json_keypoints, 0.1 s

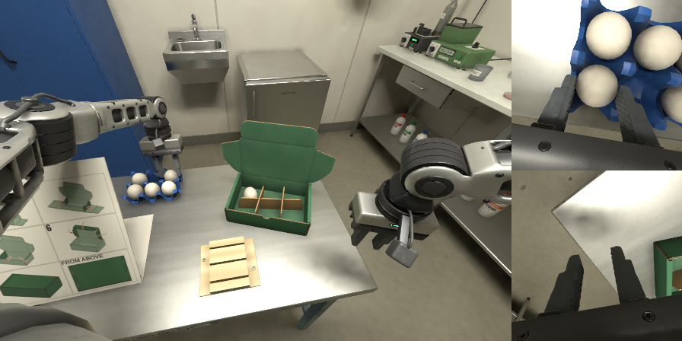R 363 -138 142, 4 0 -100, -8 100 0, 30. L 497 420 50, -23 -10 -97, -40 92 0, 43. Base. Head 16 45. Camera 118 22 530, 68 19 -71, 27 -96 0
{"right": {"points": [358.4, -138.9, 261.8, 364.8, -163.4, 141.8, 360.9, -113.4, 141.9]}, "left": {"points": [524.8, 432.1, 166.4, 484.2, 448.9, 50.4, 509.4, 391.7, 50.2]}, "base": [0.0, 0.0, 0.000], "head": [0.275, 0.783]}

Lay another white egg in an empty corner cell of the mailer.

{"left": {"points": [524.8, 432.0, 168.4, 484.8, 447.6, 52.5, 508.8, 392.9, 52.2]}}
